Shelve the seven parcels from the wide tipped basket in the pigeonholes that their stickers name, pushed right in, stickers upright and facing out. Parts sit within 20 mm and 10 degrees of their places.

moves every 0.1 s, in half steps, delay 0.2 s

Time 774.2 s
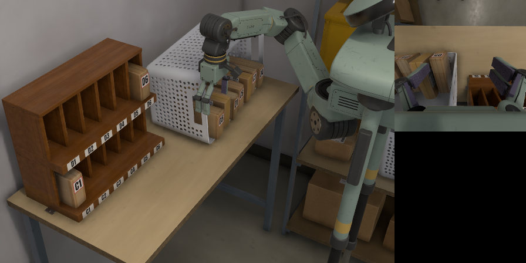C536 R512713579500600500448500415120e574678640

hold
R500494500
R500480500e500482500
R500462500e500464500
R500450500e500452500
R500450500e500452500
R500456500e500454500
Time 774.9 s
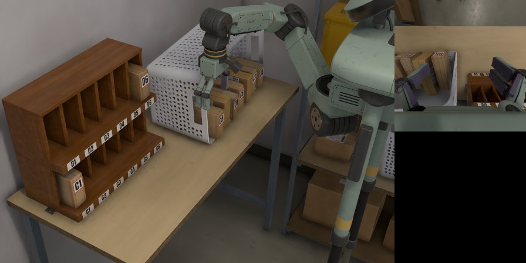C536 R512707579500600500448500415120e574674640

R500468500e501460502
R500486500
hold
R500500500
hold
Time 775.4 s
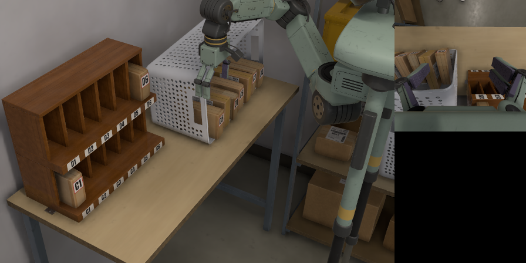C536 R512699579500600500448500415120e574664640

hold
B499500500
B494503500
B485507500
B474512500
B464516500
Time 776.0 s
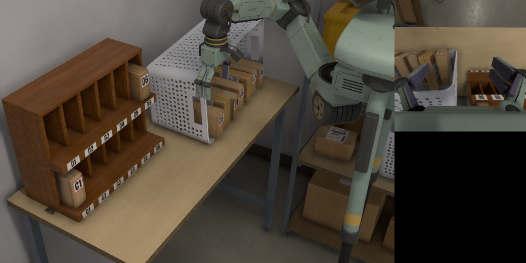C536 R513700579500600500448500415120e575664639

B456521500
B448524500
B441527500
B437528500
B436530500
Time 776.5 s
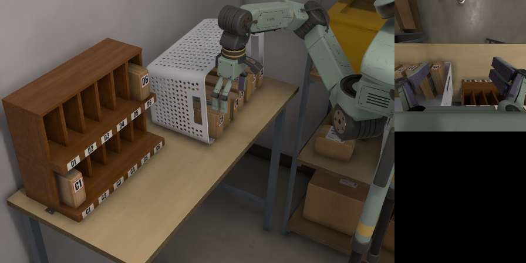C536 R526700559500600500448500415120e586664622

B437530500
B439528500
B441527500
B446524500
B452522500
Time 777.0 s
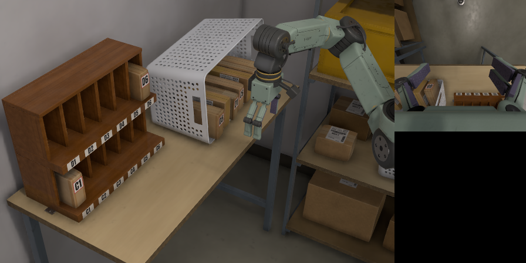C536 R546699529500600500448500415120e606664592

B462518500
B471514500
B482508500
B492503500
hold
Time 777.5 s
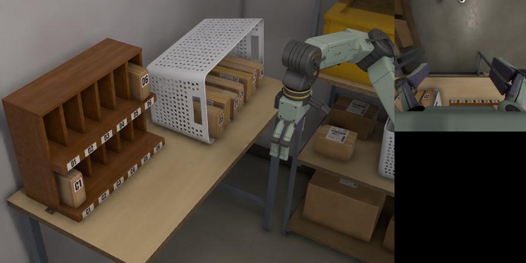C536 R559699510500600500448500415120e620664571

hold
hold
hold
hold
R499502498
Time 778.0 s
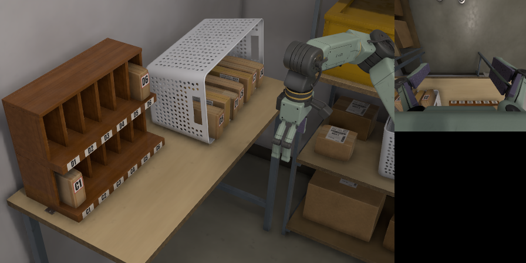C536 R560699510500600500448500415120e622664570

R501504494494502499500
R501510489487502500500e512504505
R500514484483504501500e520506509
R499518477476506502500e525508511
R499520470467508501500e530514514
R498518466460512502500e538518518
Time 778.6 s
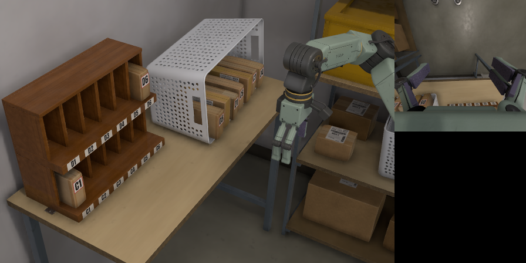C536 R560701507500600493447494416120e624665571

R494514461456516503500e544520518
R490506459450520505500e549524519
R485498460445524506500e555526519
R478488464440530509500e563530520
R468476474438536510500e568530516
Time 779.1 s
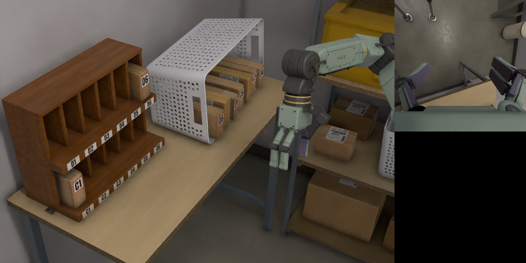C536 R558705498495591460438465430120e633669575

R459464488434542511500e574534514
R451454507434548511500e577534512
R445446530432556512500e582536508
R441446557434562511500e583538504
R441450585436566511500e584536498
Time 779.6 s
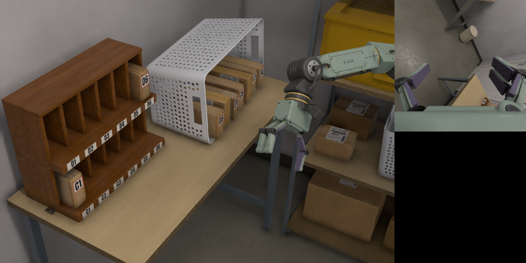C536 R548697494464552423427433489120e654678579

R445456613438570510500e583538494
R456468635441574507500e582538489
R470484652444574505500e581536485
R486502668449576501500e577536480
R503520669453574497500e570534478
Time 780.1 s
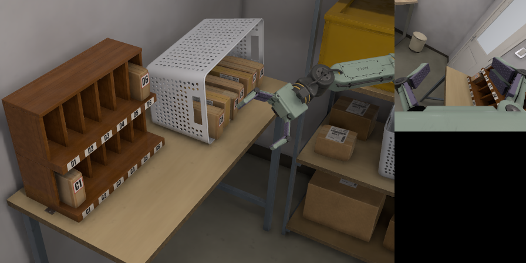C536 R536686516422512438445440557120e670685578

R519532671455574496500
R536546660458568493500
R549556644464564491500e556528474
R557562629468558490500
R559564609473552489500
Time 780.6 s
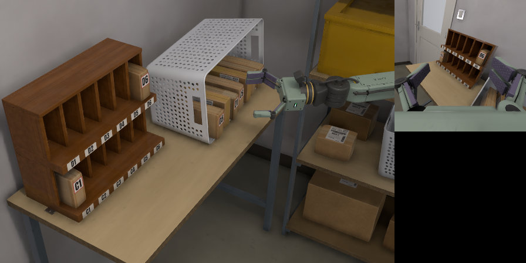C536 R537692558400499495495474596120e688693572

R560560591475546489500e539514478
R555554569480538491500e527518483
R549546553482530491500e526512484
R538534536488522492500e514504489
R523522522492514494500
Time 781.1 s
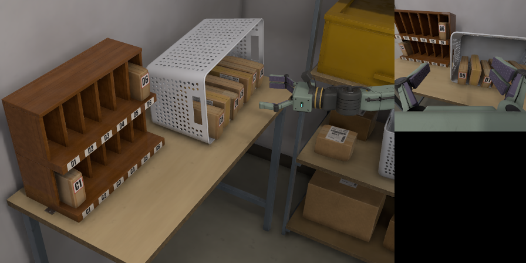C536 R552707584407511536536496593120e699699566

R509510511
hold
R501500502
hold
hold
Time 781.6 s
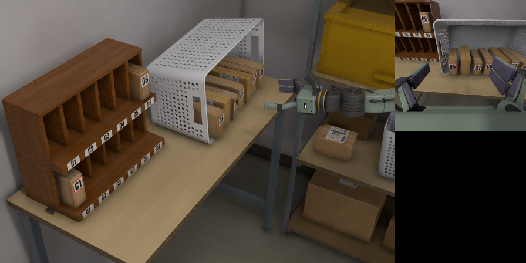C536 R558712590413517545546500589120e702700564

hold
R497512518500500500460
R495526541501500502460
R491540565501500502460
R490548579500500503460
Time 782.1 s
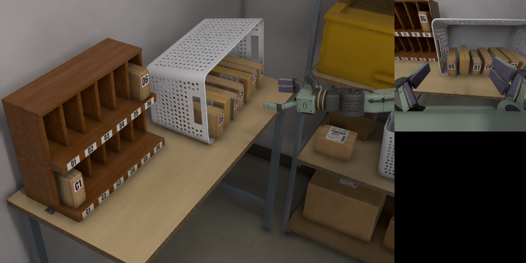C536 R557714592413517545546500589118e702700564

R490552586501500504460
R490552589503500503460
R490554589501500502466
R490552586501500502500
R490552586501502504500
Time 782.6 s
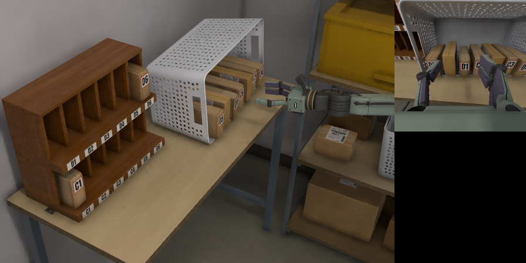C536 R555726613412515545546500589076e698711567

R489548581
R492542566
R497528547
R499514524
R499504508
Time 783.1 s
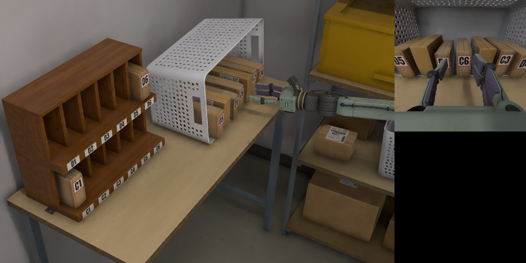C536 R552738633412513545546500589056e690721570

hold
hold
hold
R485514507501500502494
R470526517
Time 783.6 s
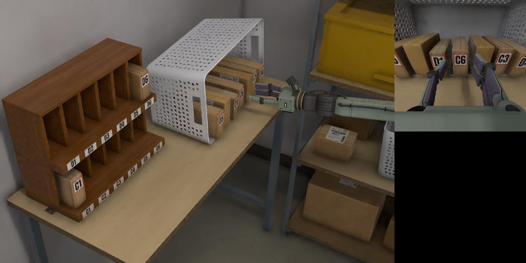C536 R552739634412513546546500589056e689722570

R463526521
R464516519
R466508518500500500500
R466506518
R467504517
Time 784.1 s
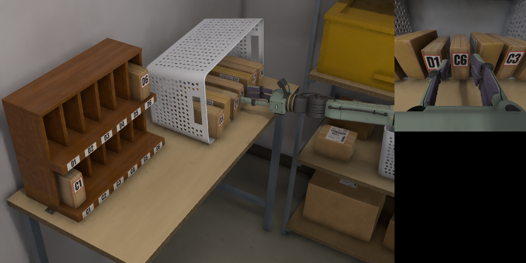C536 R545744638412512546546500589050e681727573

R470504514
R482504510
R493502504
hold
hold
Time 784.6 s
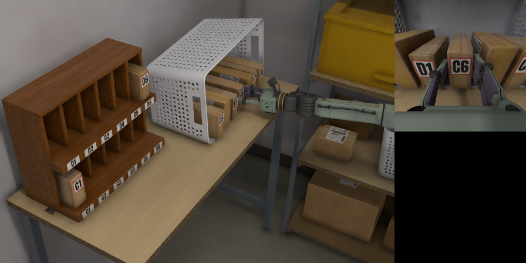C536 R538745642412512545546500589050e673728575

hold
R500500500500500500460
R500500500500500500460
R500500500500500500460
R500500500500500500460
R500500500500500500490
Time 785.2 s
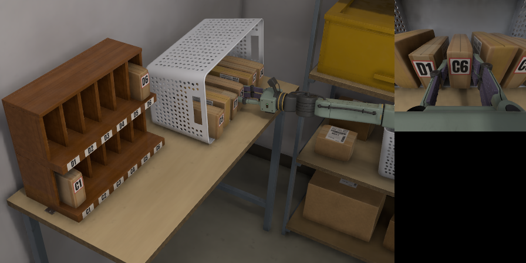C536 R538745642412512546546500589047e673728575

R500500500500500500490
R502498499500500500490
R516492492
R537484482
R563480469
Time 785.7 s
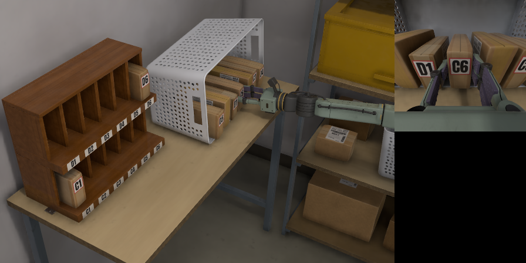C536 R539744641412512546546500589046e674727575

R576486460
R590490454
R595494452
R600494448
R597494448
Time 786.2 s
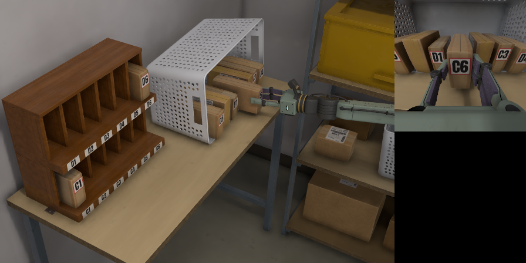C536 R559741631412512546547500589046e695724566

R597494445500498500500
R591494440500494500500
R568494423501488502500
R542494406501480502500
R500492399501472502500
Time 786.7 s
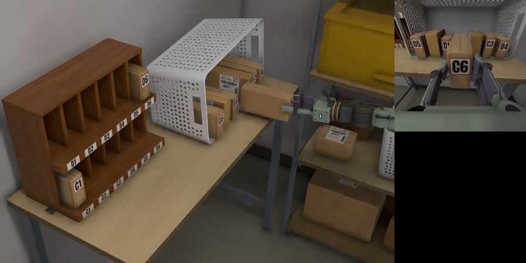C536 R581740618411513544544500590046e713721552

R469494396500466500500
R444494398500466500500
R438496403501468502500e480484532
R431496407501472502500e471496540
R426494413500478503500
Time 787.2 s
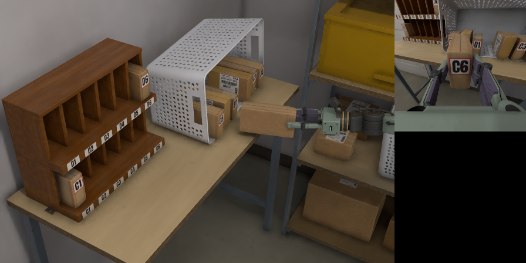C536 R576739592403513521521500598046e719716546

R418494420498486501500
R414494428
R409494440501504502500
R403494448501512502500
R400494458501522502500e392586548
